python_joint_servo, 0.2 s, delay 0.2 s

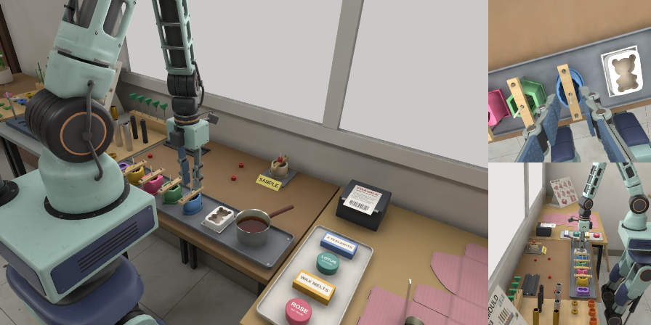R joints 9 25 16 140 -24 18 28, 335 27 105, 0 -1 -100, 0 -100 1, 30. Torso joints 421. Base. Camera -229 -519 634, 72 47 -52, 56 -83 3
arm.servo_j([0.159, 0.428, 0.276, 2.444, -0.415, 0.309, 0.487])
arm.gripper.move(0.030)
torso.move(0.421)
base.move(0.000, 0.000, 0.000)

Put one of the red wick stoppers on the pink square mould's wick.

arm.servo_j([0.185, 0.530, 0.316, 2.211, -0.392, 0.455, 0.398])
arm.gripper.move(0.038)
